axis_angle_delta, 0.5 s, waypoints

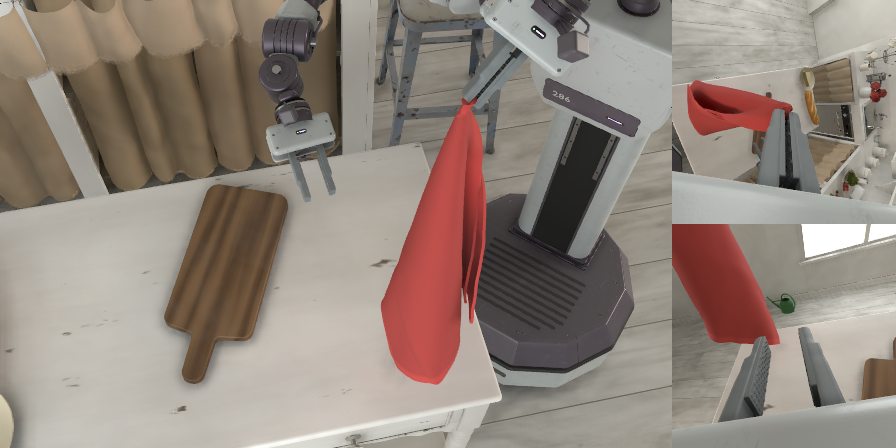R 554 -300 1028, 59 76 -26, 79 -62 0, 32. L 582 -66 1448, 67 -28 -69, 20 -83 52, 2. Camera 1166 153 2175, -43 -30 -85, -55 83 -1

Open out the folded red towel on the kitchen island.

right position: 0.0 0.0 0.0
left position: 1.0 -0.8 -0.8; rotation: -0.71 0.16 0.69 28.9; gripper: 0.0
